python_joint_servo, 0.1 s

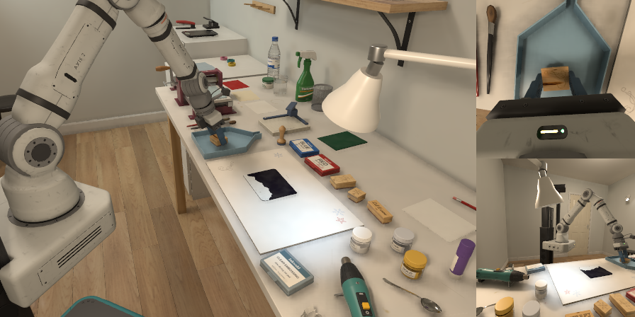R joints 14 38 109 -26 14 42, 621 -167 23, 31 -19 -93, -53 -85 0, 50. Torso joints 417. Camera -380 -691 583, 79 36 -49, 41 -91 0
arm.servo_j([0.248, 0.655, 1.909, -0.455, 0.248, 0.730])
arm.gripper.move(0.050)
torso.move(0.417)

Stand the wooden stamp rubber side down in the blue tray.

arm.servo_j([0.248, 0.657, 1.909, -0.461, 0.246, 0.737])
arm.gripper.move(0.040)
